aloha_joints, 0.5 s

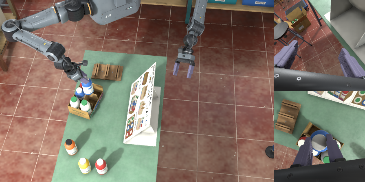R joints 82 96 -81 133 -72 19 -133, 314 -335 290, 5 43 -90, 99 -11 0, 33. L joints 36 69 -60 119 -21 -13 -147, 511 189 223, 60 -58 -55, -80 -37 -48, 94. Torso joints 522. Base. Camera 1425 -556 1857, -48 24 -84, 46 89 -2
[0.635, 1.201, -1.042, 2.079, -0.366, -0.224, -2.565, 1.00, 1.428, 1.667, -1.410, 2.318, -1.249, 0.340, -2.317, 0.35, 0.522, 0.000, 0.000, 0.000]

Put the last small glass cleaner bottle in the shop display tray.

[0.635, 1.200, -1.042, 2.079, -0.366, -0.225, -2.565, 1.00, 1.318, 1.644, -1.500, 2.261, -1.119, 0.244, -2.403, 0.00, 0.522, 0.000, 0.000, 0.000]
